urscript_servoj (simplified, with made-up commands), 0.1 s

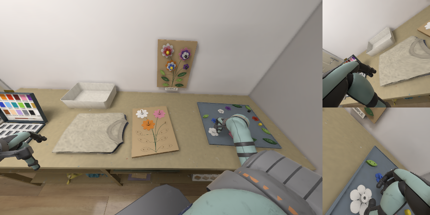R joints -16 23 40 118 51 -92 45, 267 -565 48, 0 0 -100, 73 -69 0, 17, tips 13 19 90, 14 60 91, 6 37 63. L joints 42 47 -16 136 105 -149 115, 420 206 253, 0 0 -100, -100 0 0, 81, tips 13 10 103, 18 -89 104, 3 -90 105. Torso joints 276. Base. Head -30 40. Camera 113 -43 607, 60 -38 -70, -50 -87 5
right: servoj([-0.2804, 0.4098, 0.7034, 2.0606, 0.8979, -1.6135, 0.7770])
right: rq_move(201)
right: set_thumb([0.013, 0.019, 0.090])
right: set_index([0.014, 0.060, 0.091])
right: set_middle([0.006, 0.037, 0.063])
left: servoj([0.7390, 0.8211, -0.2784, 2.3769, 1.8366, -2.5958, 2.0124])
left: rq_move(0)
left: set_thumb([0.013, 0.010, 0.103])
left: set_index([0.018, -0.089, 0.104])
left: set_middle([0.003, -0.090, 0.105])
set_torso([0.276])
set_base([0.000, 0.000, 0.0000])
set_head([-0.5224, 0.6990])

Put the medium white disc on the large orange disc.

right: servoj([-0.2806, 0.4012, 0.6948, 2.0462, 0.8781, -1.5878, 0.7628])
right: set_thumb([0.014, 0.019, 0.090])
right: set_middle([0.006, 0.037, 0.062])
set_base([0.000, 0.000, 0.0003])
